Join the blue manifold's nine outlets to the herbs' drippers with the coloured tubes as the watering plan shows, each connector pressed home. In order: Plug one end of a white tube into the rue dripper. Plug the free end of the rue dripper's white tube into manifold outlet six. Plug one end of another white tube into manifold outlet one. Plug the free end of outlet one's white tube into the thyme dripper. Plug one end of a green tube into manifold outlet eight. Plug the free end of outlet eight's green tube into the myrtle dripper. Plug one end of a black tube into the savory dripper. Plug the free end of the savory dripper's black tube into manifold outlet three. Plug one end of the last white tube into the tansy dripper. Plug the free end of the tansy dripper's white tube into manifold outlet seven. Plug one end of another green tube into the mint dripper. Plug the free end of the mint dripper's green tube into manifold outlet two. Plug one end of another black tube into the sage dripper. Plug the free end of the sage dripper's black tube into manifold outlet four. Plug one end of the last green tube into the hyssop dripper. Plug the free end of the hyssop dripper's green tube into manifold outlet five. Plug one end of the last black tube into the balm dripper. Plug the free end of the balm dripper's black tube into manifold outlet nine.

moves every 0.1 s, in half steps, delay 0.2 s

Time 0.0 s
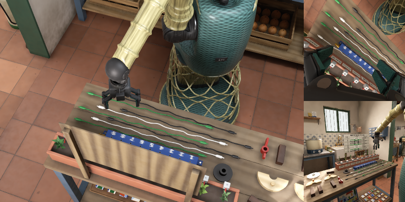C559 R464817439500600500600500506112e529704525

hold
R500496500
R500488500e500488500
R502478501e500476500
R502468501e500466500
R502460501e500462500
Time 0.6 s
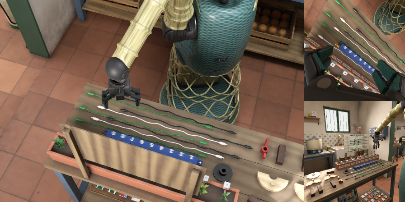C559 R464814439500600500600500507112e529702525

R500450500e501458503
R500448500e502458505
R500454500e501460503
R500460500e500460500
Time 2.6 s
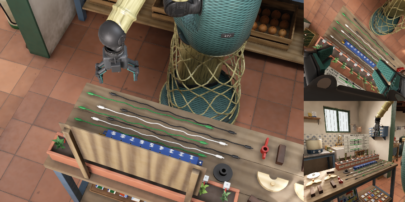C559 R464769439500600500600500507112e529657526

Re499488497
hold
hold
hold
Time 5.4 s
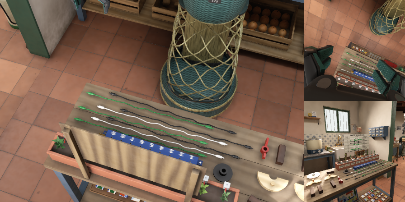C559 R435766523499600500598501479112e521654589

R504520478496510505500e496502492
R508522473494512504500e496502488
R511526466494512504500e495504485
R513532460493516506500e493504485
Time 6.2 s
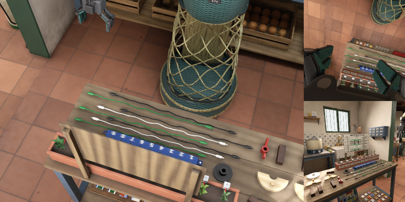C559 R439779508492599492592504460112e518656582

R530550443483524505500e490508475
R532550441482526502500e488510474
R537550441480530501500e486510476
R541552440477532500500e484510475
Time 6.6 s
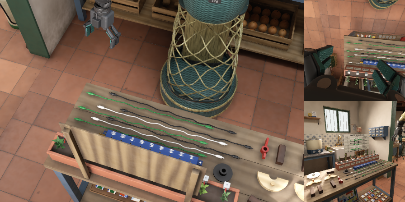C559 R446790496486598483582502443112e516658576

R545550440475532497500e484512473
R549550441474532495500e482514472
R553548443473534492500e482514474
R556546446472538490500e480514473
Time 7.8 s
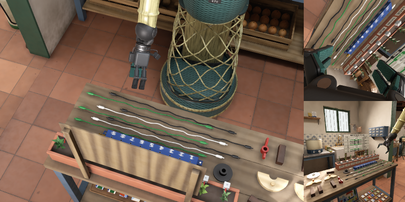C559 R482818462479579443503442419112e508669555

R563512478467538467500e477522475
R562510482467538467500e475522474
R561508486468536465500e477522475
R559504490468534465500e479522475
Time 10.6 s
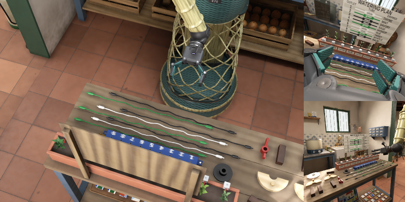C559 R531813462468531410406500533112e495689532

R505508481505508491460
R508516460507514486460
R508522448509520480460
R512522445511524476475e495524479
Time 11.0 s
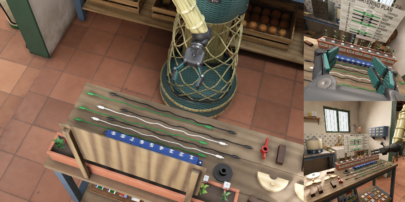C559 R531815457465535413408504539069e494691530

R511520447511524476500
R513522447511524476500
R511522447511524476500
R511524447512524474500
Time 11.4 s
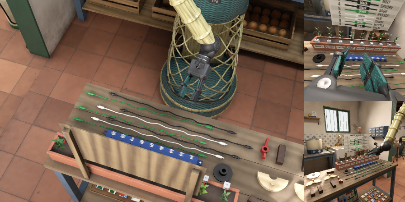C559 R534820445457549424419516557044e492698525

R513522447512522474500
R511520447511524476500
R511522447511524476500
R512522445511524476500
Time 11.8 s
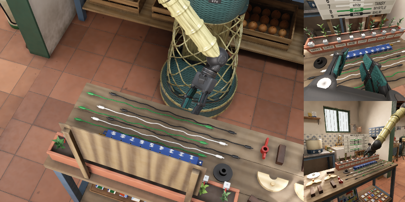C559 R536825433454563438435524572044e490706519

R512522445511524476500
R513522447512522474500
R513522447512522474500
R511522447509524476500
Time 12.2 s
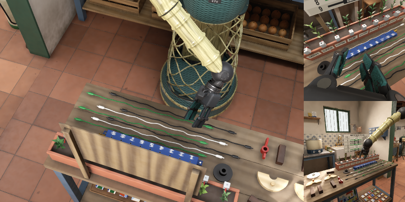C559 R539830423456575451453527584044e489714514

R511522447509524476500
R514522445511524476500
R512522445511524476500
R513522447509524476500
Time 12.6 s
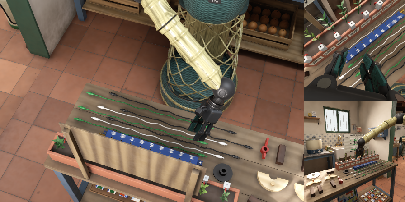C559 R542836409464588468477525594044e489729506

R513520447509524476500
R514522445511524476500
R514524445511524476500
R513526447509524476500
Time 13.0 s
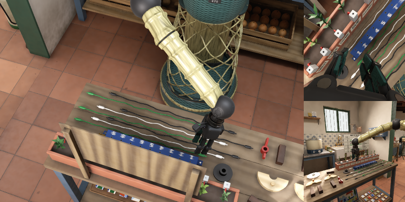C559 R545841397476595482500519598044e492744499

R511532453509524476500
R509538458509524476500
R509548469508524477500
R505552481508520479500
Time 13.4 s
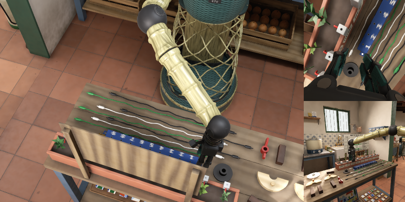C559 R547848387493600494522508597044e498760494

R503542492505514487500
R501530498503508492500
R502516501
R502510501
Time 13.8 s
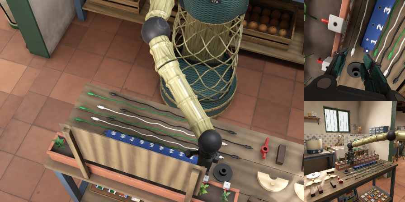C559 R548857384503600499533500594044e501771492

hold
hold
hold
R501520504500500500503
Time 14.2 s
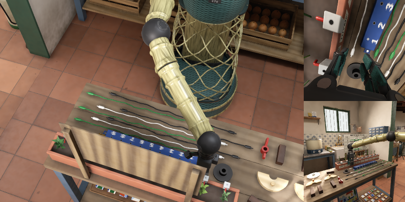C559 R548859384503600499534500594044e501771492

R499540508
R499552508
R500548506
R501540504
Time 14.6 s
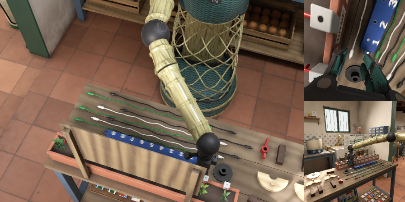C559 R548866385503600499534500594047e500775492

R501530503
R500516500
hold
hold
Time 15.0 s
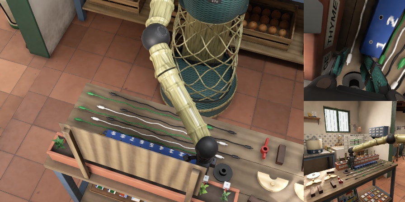C559 R548873386503600499533500594047e501779492

hold
R500500500500500500473
hold
hold
hold
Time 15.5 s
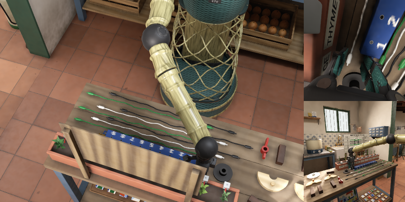C559 R548873386503600499533500594039e501779492

hold
hold
hold
R500508500
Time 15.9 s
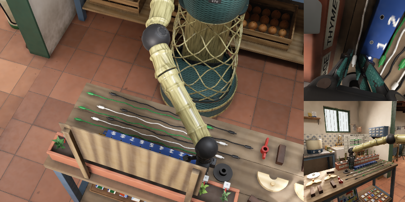C559 R548873386503600499533500594020e501779492

R500514500
R502512501
hold
hold
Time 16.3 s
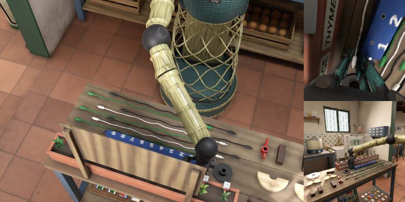C559 R548874386503600499533500594020e501780492

R500502500498500499480
R502498501
R507498498
R512496496
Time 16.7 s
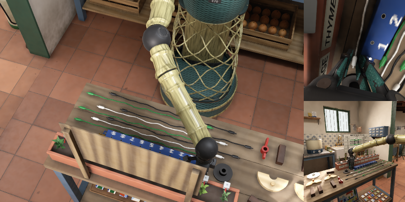C559 R548874386503600498533500594015e501779492

R517496494
R517498494
R512502496
R507502498
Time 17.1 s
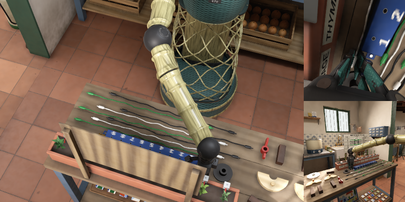C559 R551874385504600498533500594011e504780491

R504500499
hold
hold
hold
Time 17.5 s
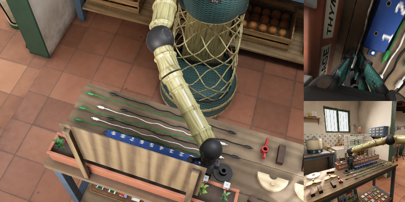C559 R552874384504600498533501594011e505781491

R500498500500500500510
R500498500500500500509
hold
hold
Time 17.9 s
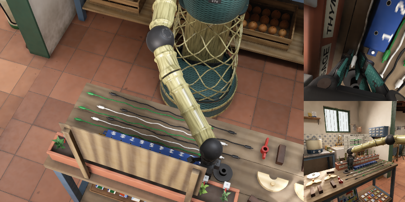C559 R552874384504600498533501594021e505781491

R495500502
R487500506
R483498506
R483500506
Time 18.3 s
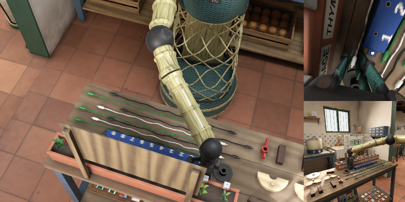C559 R551874385503600498533501594020e503780491

R486502503
R493504502
R501504503
R502504501
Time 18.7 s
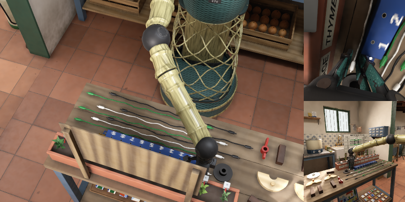C559 R548874385504600498533501594020e501780492

hold
hold
R502504501500500500480
hold
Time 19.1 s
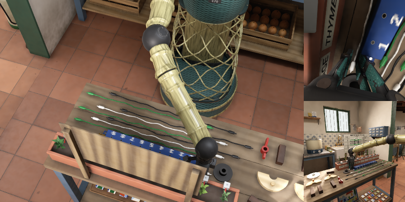C559 R548874385503600498533501594020e501780492

hold
hold
R500498500
R500476500
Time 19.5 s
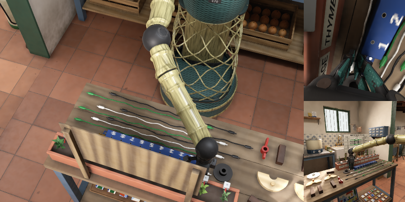C559 R548874386503600498533500594011e501780492

R500452500500496500500
R497436503497486503500
R494438504493476508500
R492450504491470512500
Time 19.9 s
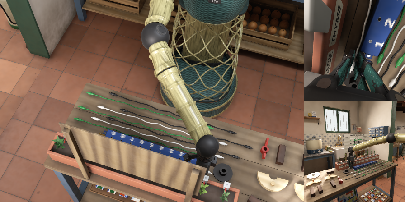C559 R548866386502600497529502596011e499774493

R492462504489468513500
R492470504487468512500
R490472505485468512500
R490472505485468512500
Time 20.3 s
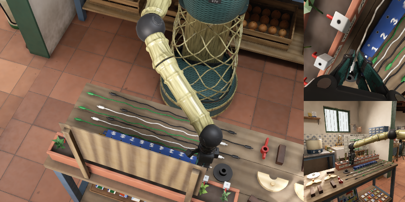C559 R546857386495599488505512599011e494764495

R490474505485468512500
R490478505483470513500
R490478505481472512500
R491478507480472514500
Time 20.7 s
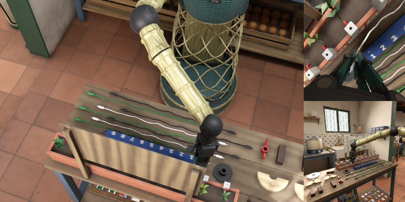C559 R543851387490596474479524595011e488755498

R490476505477474515500
R492478505477474515500
R490478505477476517500
R488478504476478519500
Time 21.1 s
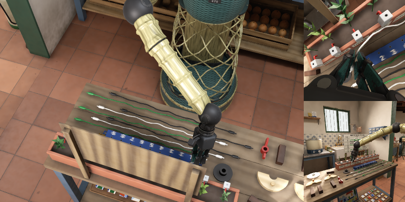C559 R541847388487589456457535583011e482746502

R490480505476480519500
R492480505473482520500
R490480505473484522500
R488480504475486523500
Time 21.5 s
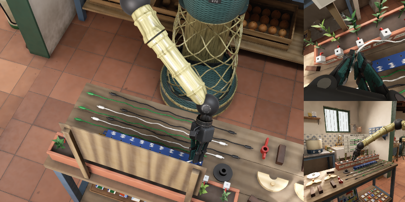C559 R539842389484576437439542567011e481737505

R488480504476488525500
R488484504475490527500
R489484502475492527500
R487484502476494530500e521492495
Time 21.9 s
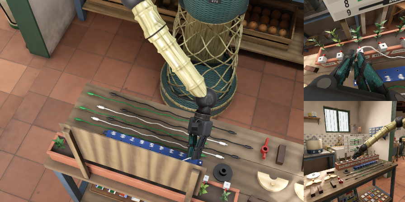C559 R536838390478559422425541552011e482733507

R485486501476494530500e526494493
R485488499478496530500
R485490501479496533500
R485492501479496533500
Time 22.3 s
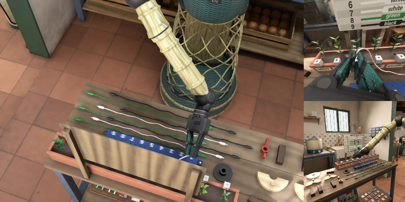C559 R533835390471539413415531542011e486732505

R485492501479498533500
R483494500481498534500
R478496496484498532500
R462496494487498529500
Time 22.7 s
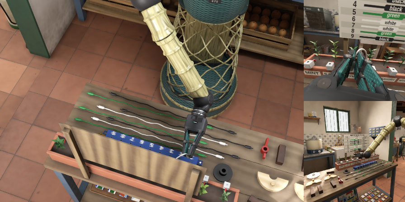C559 R529833390467518407408514536011e493733503

R443498494488500526500e506506496
R433506492493500514500e489508500
R433514490e473512503
R450516492
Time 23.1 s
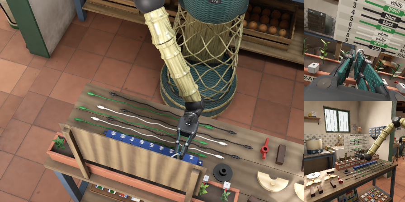C559 R518833389466504406406500534011e493735502

R467514497
R484508498
R492504499
hold
